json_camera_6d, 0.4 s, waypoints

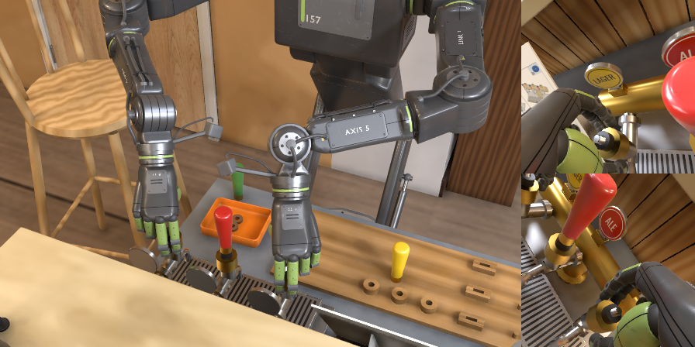R -159 113 1153, 2 76 65, 6 65 -75, 41, tips 15 19 124, 24 74 125, 6 74 125, -10 40 66, -22 39 59. L 39 169 1081, 1 76 65, -7 -65 76, 41, tips 15 -19 124, 24 -74 125, 6 -74 125, -10 -40 64, -21 -39 59. Base. Camera 985, -2 -76 -65
{"right": {"position": [-0.159, 0.113, 1.153], "rotation": [0.998, -0.050, 0.034, 0.058, 0.653, -0.755], "gripper": 0.041, "thumb": [0.015, 0.019, 0.124], "index": [0.024, 0.074, 0.125], "middle": [0.006, 0.074, 0.125], "ring": [-0.010, 0.040, 0.066], "little": [-0.022, 0.039, 0.059]}, "left": {"position": [0.039, 0.169, 1.081], "rotation": [-0.998, 0.052, -0.042, -0.066, -0.647, 0.760], "gripper": 0.041, "thumb": [0.015, -0.019, 0.124], "index": [0.024, -0.074, 0.125], "middle": [0.006, -0.074, 0.125], "ring": [-0.010, -0.040, 0.064], "little": [-0.021, -0.039, 0.059]}, "base": [0.000, 0.000, 0.000]}

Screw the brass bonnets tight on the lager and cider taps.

{"right": {"position": [-0.159, 0.114, 1.153], "rotation": [0.818, -0.387, 0.426, 0.575, 0.522, -0.629], "gripper": 0.038, "thumb": [0.015, 0.021, 0.124], "index": [0.024, 0.072, 0.125], "middle": [0.006, 0.072, 0.125], "ring": [-0.010, 0.040, 0.066], "little": [-0.021, 0.039, 0.059]}, "left": {"position": [0.040, 0.170, 1.080], "rotation": [-0.813, 0.383, -0.438, -0.582, -0.520, 0.625], "gripper": 0.038, "thumb": [0.015, -0.021, 0.124], "index": [0.024, -0.072, 0.125], "middle": [0.006, -0.072, 0.125], "ring": [-0.010, -0.040, 0.066], "little": [-0.021, -0.039, 0.059]}, "base": [0.000, 0.000, 0.000]}
